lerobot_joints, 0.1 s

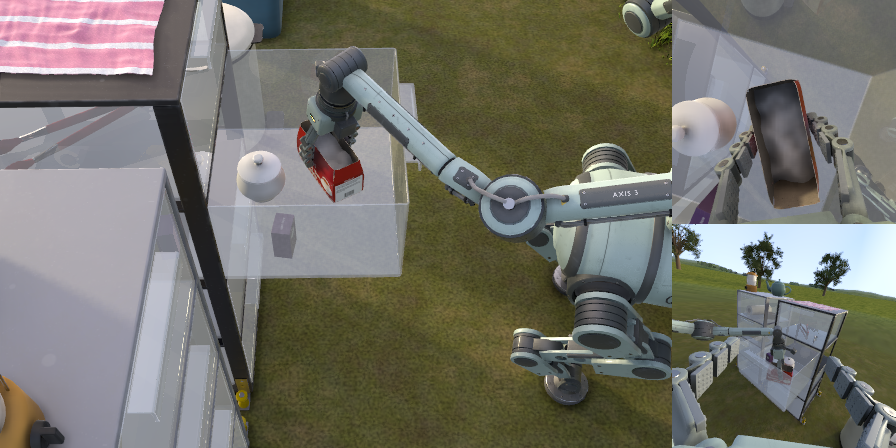R joints 16 37 36 132 -79 79 -11, 457 -240 427, 62 78 -7, 78 -63 -6, 116. L joints 68 10 -58 54 -121 84 -11, 730 34 70, 17 -18 -97, -73 -69 0, 68. Torso joints 80. Camera 486 902 1045, 15 -58 -80, -97 -24 -1
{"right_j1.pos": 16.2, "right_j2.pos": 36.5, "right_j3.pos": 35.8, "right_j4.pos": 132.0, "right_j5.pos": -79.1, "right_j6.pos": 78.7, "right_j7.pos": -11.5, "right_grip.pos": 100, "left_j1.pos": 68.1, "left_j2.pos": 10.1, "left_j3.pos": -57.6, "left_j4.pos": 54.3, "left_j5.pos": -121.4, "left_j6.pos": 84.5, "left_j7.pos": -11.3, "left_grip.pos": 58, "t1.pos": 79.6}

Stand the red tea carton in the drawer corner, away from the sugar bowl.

{"right_j1.pos": 16.2, "right_j2.pos": 36.5, "right_j3.pos": 35.8, "right_j4.pos": 132.0, "right_j5.pos": -79.0, "right_j6.pos": 78.7, "right_j7.pos": -11.5, "right_grip.pos": 100, "left_j1.pos": 67.7, "left_j2.pos": 9.3, "left_j3.pos": -58.1, "left_j4.pos": 55.8, "left_j5.pos": -124.1, "left_j6.pos": 84.6, "left_j7.pos": -0.7, "left_grip.pos": 56, "t1.pos": 79.6}
